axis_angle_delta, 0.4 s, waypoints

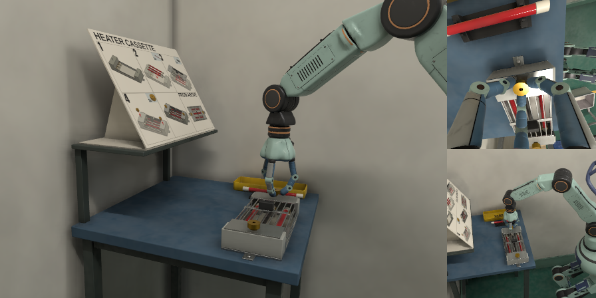R 471 -144 68, -1 0 -100, -82 57 1, 23, tips 0 -20 146, 16 9 146, -17 10 146. Base. Camera 215 718 345, 43 -88 -18, -90 -44 3

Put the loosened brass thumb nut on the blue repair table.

position: 0.0 0.0 2.3; rotation: -0.09 -0.16 0.98 2.7; gripper: 0.8; thumb: 0.0 0.3 -0.1; index: -0.4 -0.4 -0.2; middle: 0.4 -0.3 -0.2
base: 0.0 0.0 0.0
